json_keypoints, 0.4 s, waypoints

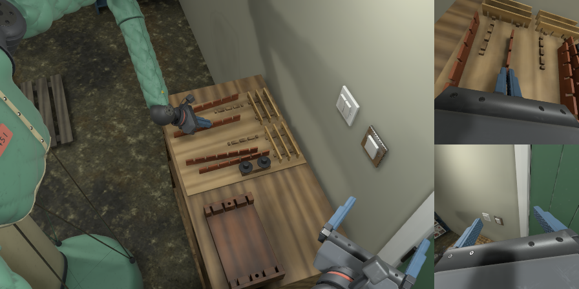R 879 -305 692, 65 75 -12, 76 -65 7, 110. L 595 419 41, 75 25 -61, 31 -95 0, 4. Camera 612 -566 1285, 1 58 -81, 100 -2 0
{"right": {"points": [800.9, -394.8, 706.2, 829.3, -262.7, 687.1, 928.2, -346.6, 696.3]}, "left": {"points": [504.1, 389.5, 114.1, 598.5, 407.6, 41.2, 590.9, 430.9, 41.3]}}

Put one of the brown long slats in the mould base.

{"right": {"points": [801.2, -394.5, 705.9, 829.7, -262.4, 687.0, 928.5, -346.3, 696.2]}, "left": {"points": [504.6, 388.9, 146.2, 598.3, 408.6, 73.2, 592.2, 427.6, 73.2]}}
